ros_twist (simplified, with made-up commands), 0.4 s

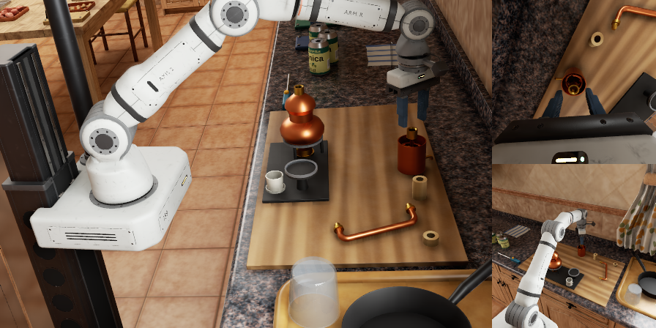R 731 134 145, 0 -1 -100, -77 -64 0, 44. Camera 683 -1153 784, -23 84 -50, 97 20 -11

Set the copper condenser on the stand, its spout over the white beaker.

twist: {linear: {x: 0.000, y: 0.001, z: -0.034}, angular: {x: 0.01, y: 0.00, z: 0.00}}
gripper: {position: 0.044}
